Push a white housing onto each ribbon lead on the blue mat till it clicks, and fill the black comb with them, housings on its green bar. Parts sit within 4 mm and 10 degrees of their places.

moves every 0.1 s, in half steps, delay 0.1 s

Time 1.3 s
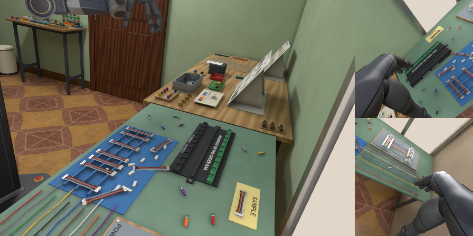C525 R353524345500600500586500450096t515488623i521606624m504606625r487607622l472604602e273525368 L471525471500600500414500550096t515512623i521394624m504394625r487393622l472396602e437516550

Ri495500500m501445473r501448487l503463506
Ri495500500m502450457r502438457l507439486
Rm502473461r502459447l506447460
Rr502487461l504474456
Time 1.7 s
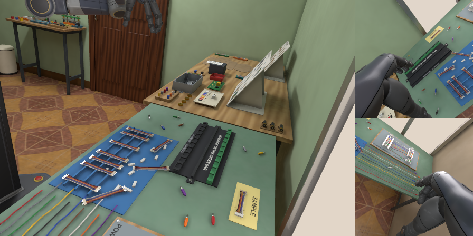C525 R353524346500600500586500450075t515488623i516605624m505552599r488553606l475564607e273525368 L471525471500600500414500550096t515512623i521394624m504394625r487393622l472396602e437516550

Rm500498493r501499488l500497474
Rm500499495r500500498l500500492
Rr500500498l501500498
Rr500500496l501500496
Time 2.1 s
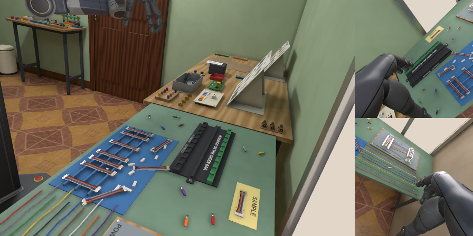C525 R353524346500600500586500450072t515488623i515605624m506543577r490540570l478539564e273525368 L471525471500600500414500550096t515512623i521394624m504394625r487393622l472396602e437516550

R495504506500496500500t500506502i500488502r500500497 L486502502498504499500
R489516512500490500500t500512501i500483498 L456508500496516499500
R482526518500484500500i500485496l500500499 L430512497495528497500
R479532523499478498500t500510499i500488487 L417514495493532496500
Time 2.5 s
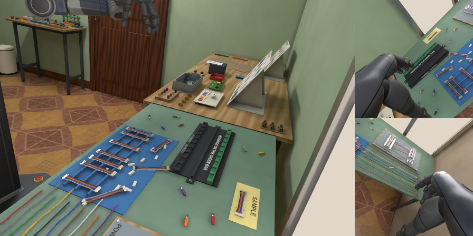C525 R352527347500600500589501454055t515496625i515590624m506543575r490540566l479539560e272529370 L465527470500600498418501557096t515512623i521394624m504394625r487393622l472396602e437520553

R479534523499478498500t500509495i501488485 L411514494493534496500e490534522
R479536523500478500500t500512488i501489488 L409516495493536498500
R479538523501476502500t500512484i501490495 L409516495493536498500
R479538523500474500500t501510487e488540522 L407518494493538498500
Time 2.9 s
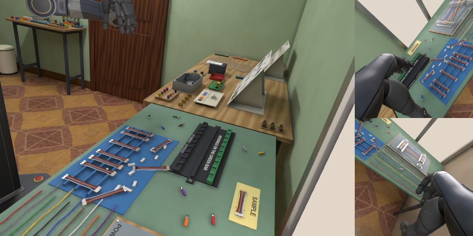C525 R348533351500600500595500468037t516508620i516576609m506543575r490540566l479539560e270536373 L448530469503600493433507574096t515512623i521394624m504394625r487393622l472396602e435526556

R478538523500474500500t501511493i501495500 L404518492491538498500
R476538526500476500500t501510498i501495500 L402518493491538498500
R476540526500476500500i500499499 L403518495493538498500e495534497
R478540525500476500500t500504498i501494497m500500498r500500499l500500499 L405518494493540498500e496530493
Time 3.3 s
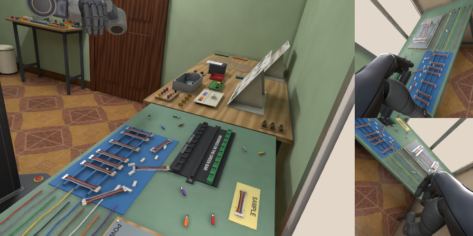C525 R343542356500600500599500487019t517522607i517569608m506543575r490540566l479539560e268546378 L428534467502599486457513589096t515512623i521394624m504394625r487393622l472396602e434535556

R478538523500476500500t500499499i500498500m500500499r500500501l501500500 L405518494491538496500e497532488
R478536523500476500500t500501500r500500501l500500501 L407516494491538498500
R478536523500476500500t501502501 L409516495493536498500
R479536523500476500500t500503499i500496499r500500499l500500499 L413516494493534498500
